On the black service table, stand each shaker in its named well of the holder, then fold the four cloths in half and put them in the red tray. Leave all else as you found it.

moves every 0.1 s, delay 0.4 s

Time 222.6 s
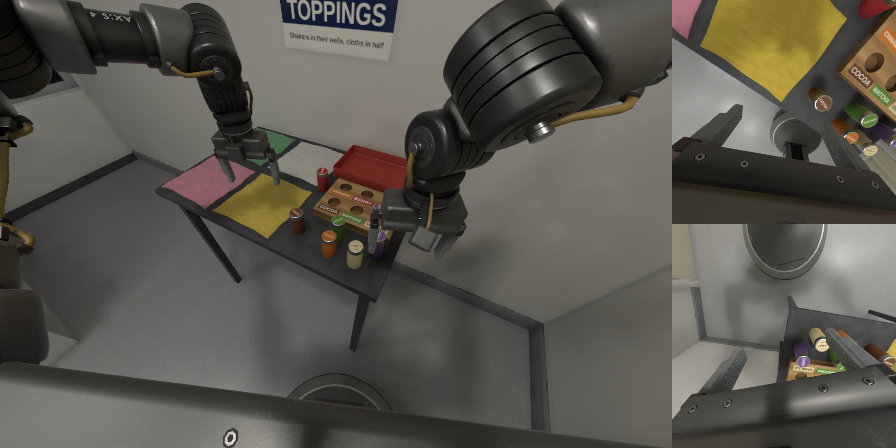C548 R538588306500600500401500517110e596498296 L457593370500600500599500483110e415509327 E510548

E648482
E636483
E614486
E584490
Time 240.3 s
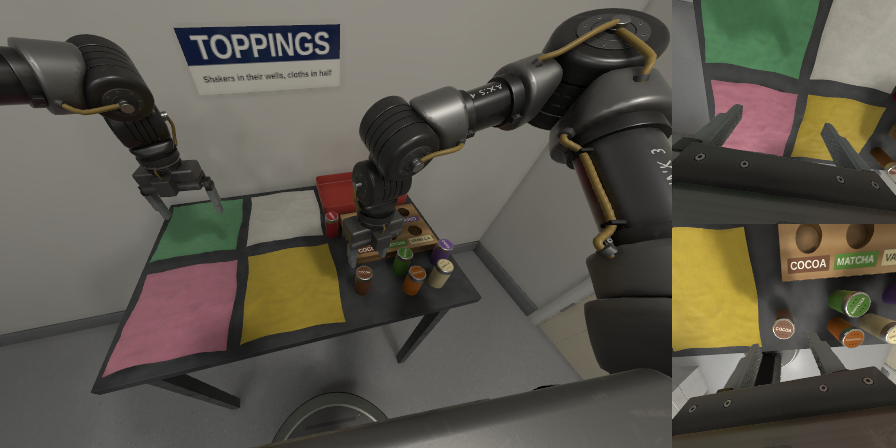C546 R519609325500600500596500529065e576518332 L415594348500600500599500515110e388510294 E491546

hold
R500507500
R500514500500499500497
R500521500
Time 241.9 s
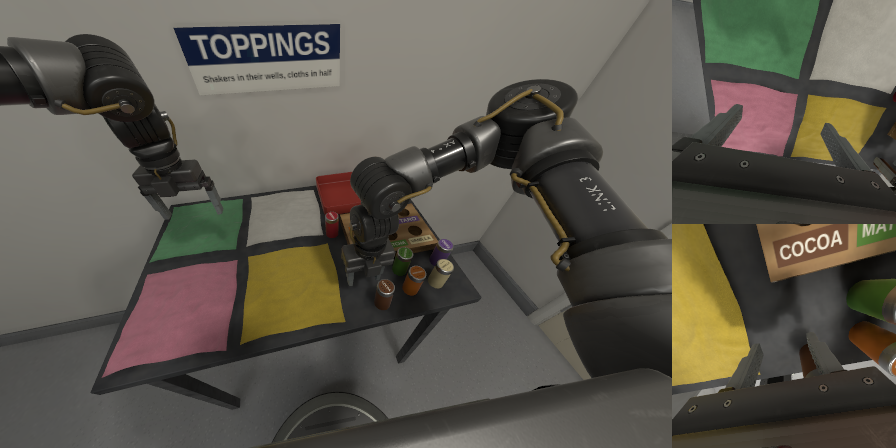C546 R519632325500600500597500523062e572537337 L415594348500600500599500515110e388510294 E491546

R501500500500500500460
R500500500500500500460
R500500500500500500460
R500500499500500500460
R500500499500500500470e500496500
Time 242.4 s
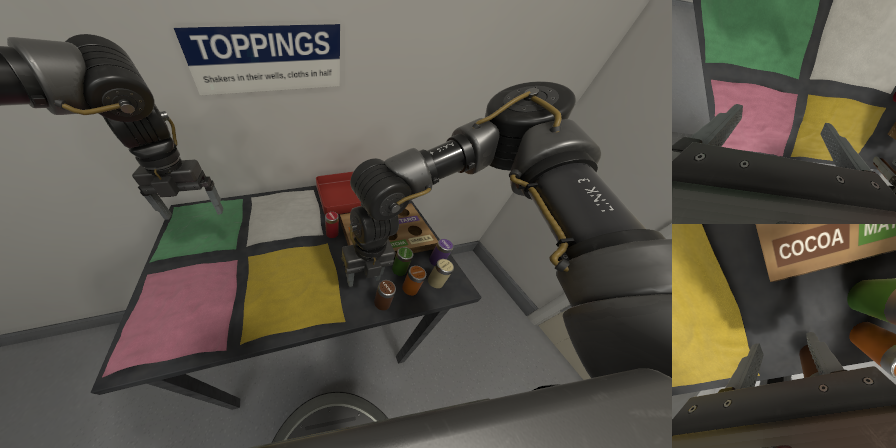C546 R519632326500600500597500523059e573537337 L415594348500600500599500515110e388510294 E491546

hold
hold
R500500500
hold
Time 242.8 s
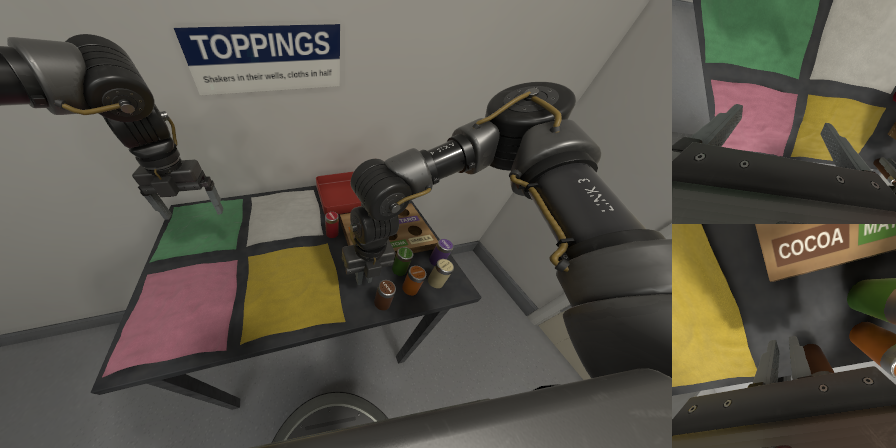C546 R519632325500600500597500523001e572536337 L415594348500600500599500515110e388510294 E491546

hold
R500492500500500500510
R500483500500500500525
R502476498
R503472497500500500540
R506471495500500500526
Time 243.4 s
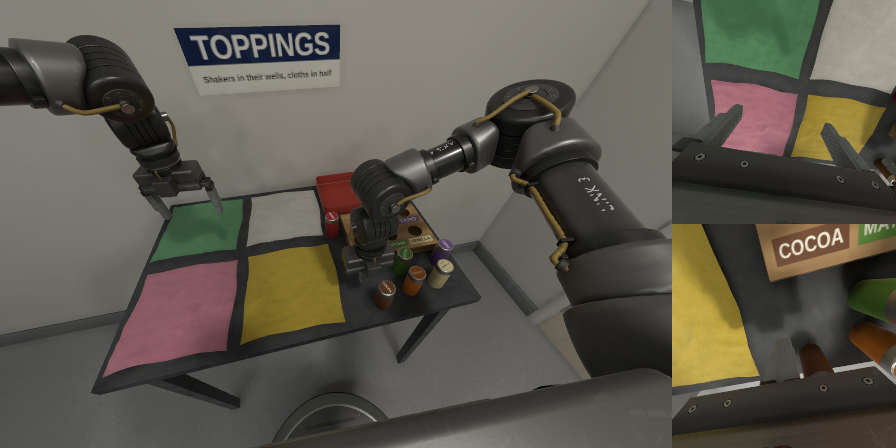C546 R519630326500600500597500523000e572535337 L415594348500600500599500515110e388510294 E491546

R510473492500500500525
R515481488
R519490485500500500508
R520498484
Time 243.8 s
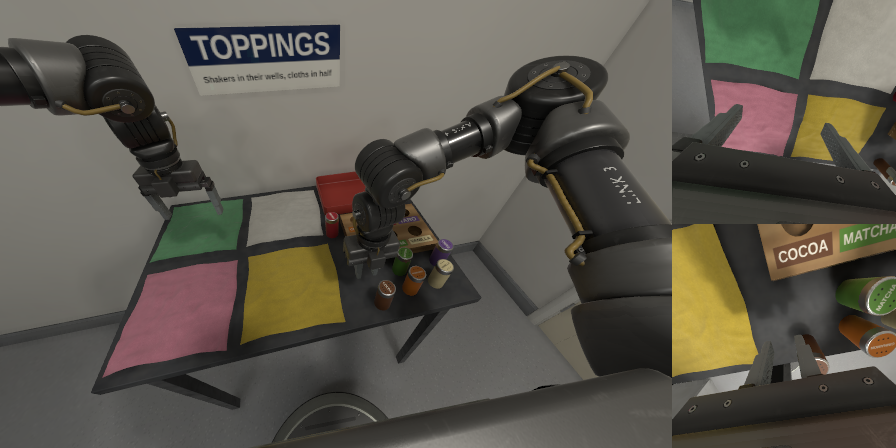C546 R520619324500600500597500523042e576527335 L415594348500600500599500515110e388510294 E491546

R518505485
R512508490
R506509495e503504501
L500500500
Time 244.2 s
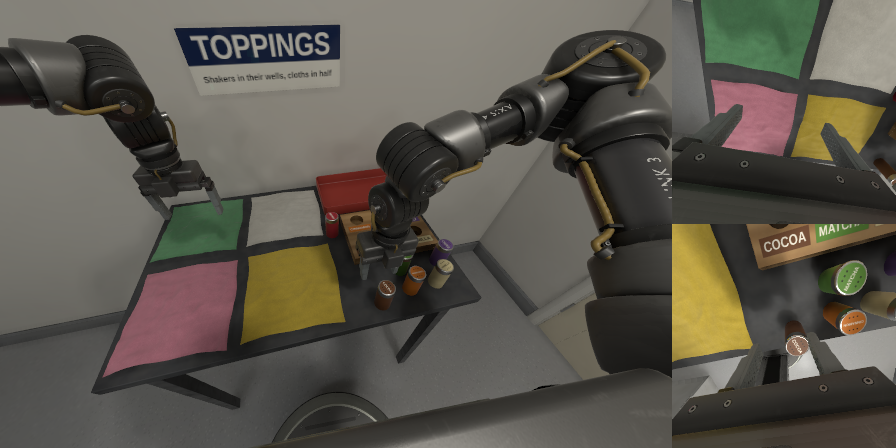C546 R528614318499600501597500523063e583522332 L415594348500600500599500515110e388510294 E491546

hold
R500500500
hold
R500501500
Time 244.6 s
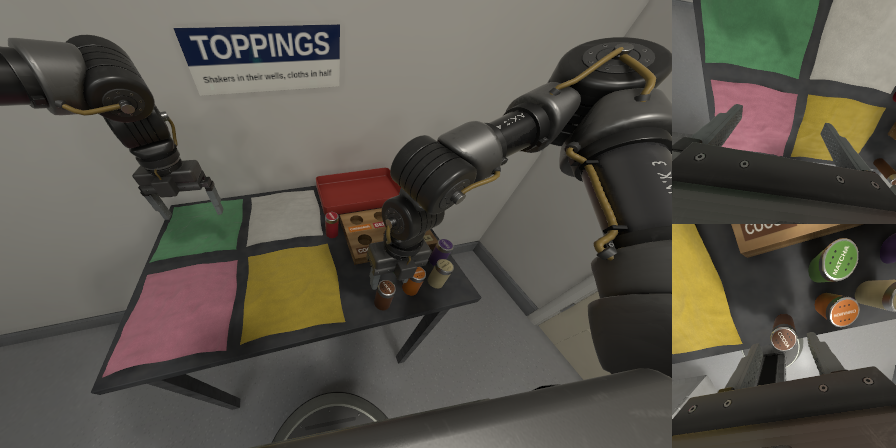C546 R531617315500600500597500523063e585524332 L415594348500600500599500515110e388510294 E491546

R500506500
R500512499
R500519499
R500523500
R501522499499501500500
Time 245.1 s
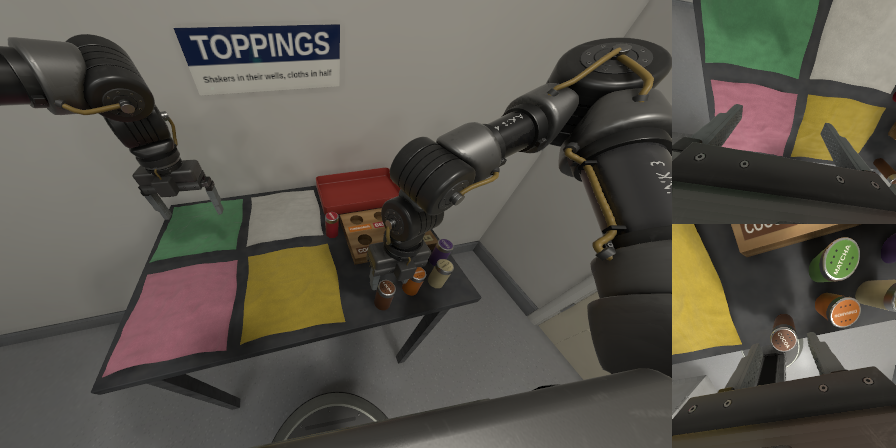C546 R531619316500600500597500523063e584525333 L415594348500600500599500515110e388510294 E491546

R501520499
R500515499
R500509499
R500504500
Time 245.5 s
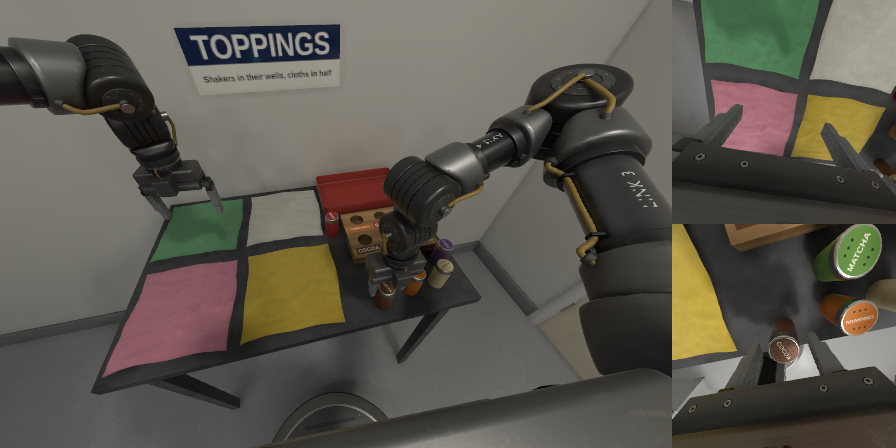C546 R531628315500600499597500522063e583533335 L415594348500600500599500515110e388510294 E491546

hold
R500500500
hold
R500500499500500499460
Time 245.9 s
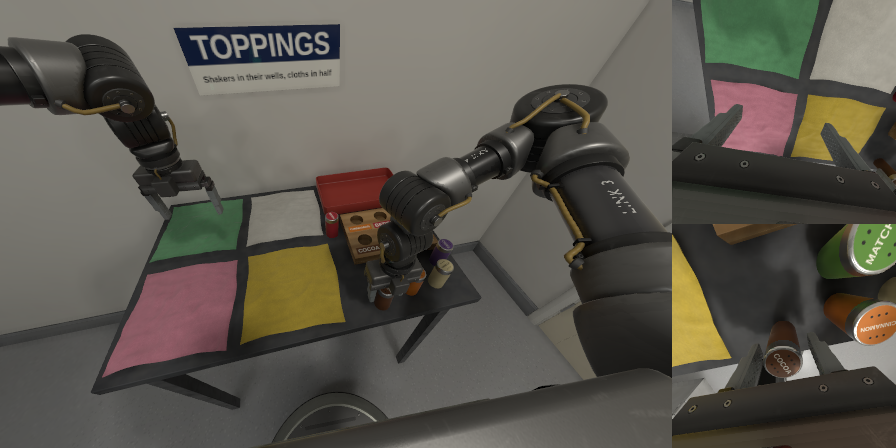C546 R531632315500600499597500522063e582537336 L415594348500600500599500515110e388510294 E491546

R500500499500500499460
R500500500500500500460
hold
R500500500500500500460
R500500500500500500490
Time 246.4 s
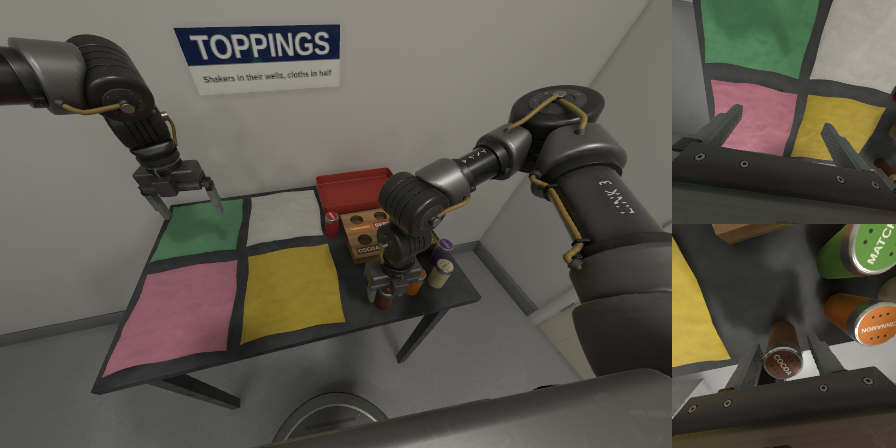C546 R531632315501600499597499522063e582537336 L415594348500600500599500515110e388510294 E491546

R500500500500500500490
R500500500500500500490
hold
hold
hold
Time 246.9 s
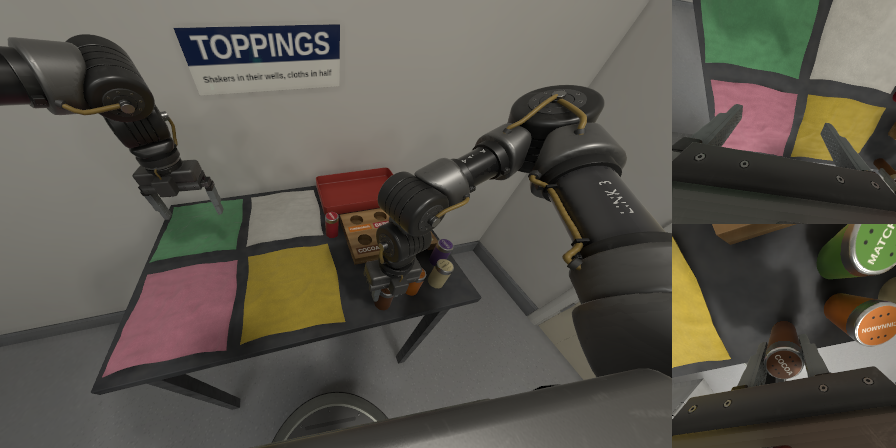C546 R531632315501600499597500522041e582537336 L415594348500600500599500515110e388510294 E491546

hold
R500489501
R499478504e503478495
R498471511501499500500e505472493
R496468519e509473492
R495473528e508481493 L500500500
R494480534e501480493
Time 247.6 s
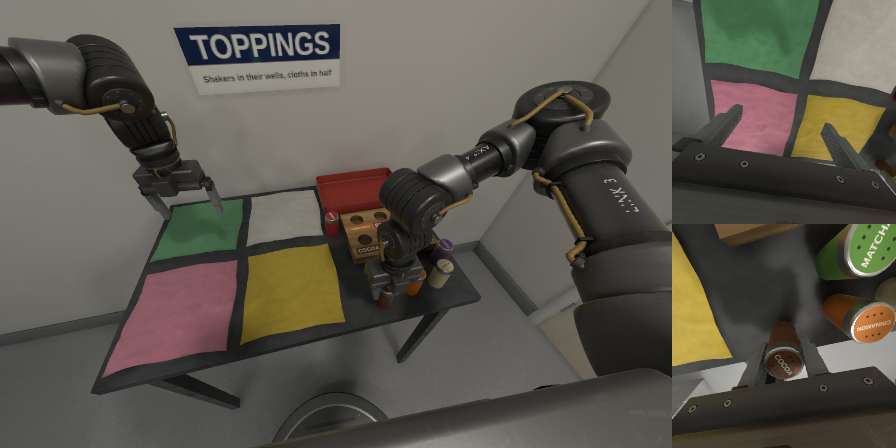C546 R531626316500600500597500522041e582533335 L415594348500600500599500515110e388510294 E491546

R494487538e496481494
R493492540e494490498
R493496541e493500502
R494499541e490502503
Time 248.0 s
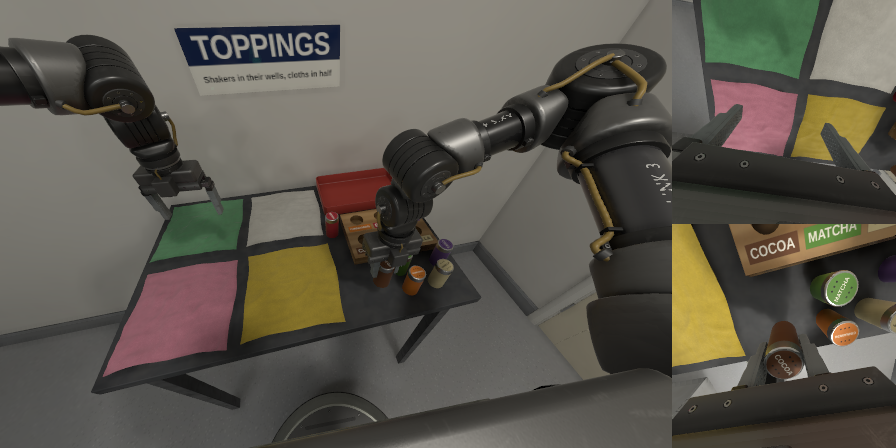C546 R529616327500600500597500523041e585523332 L415594349500600500599500515110e388510294 E491546

R494502541e487504504
R494504540e485507505
R494508535e485508505
R495512529e485510505
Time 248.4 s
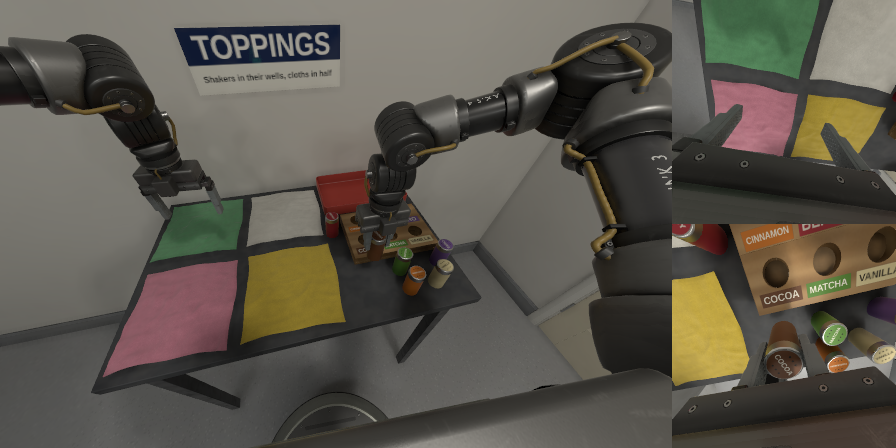C546 R526614347501600499597500523041e581521332 L415594349500600500599500515110e388510294 E491546

R497514519e490510504
R499513509
R500508503
hold
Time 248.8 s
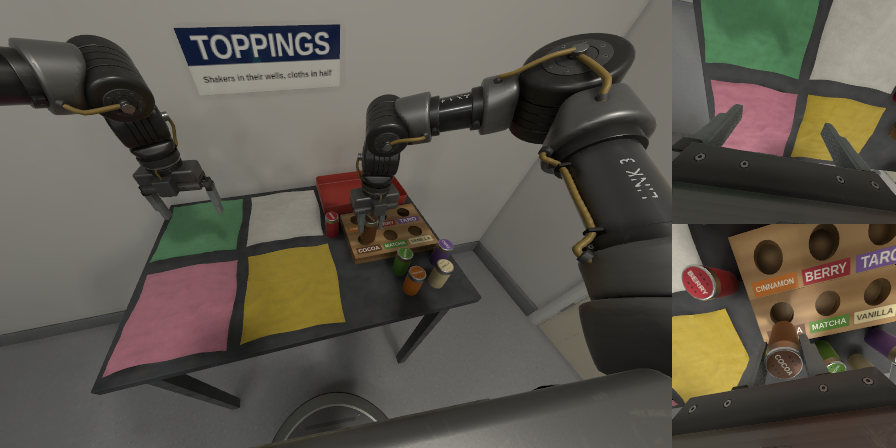C546 R524617360500600500597500523041e574525334 L415594349500600500599500515110e389510294 E491546

hold
hold
R500501500
R500503500
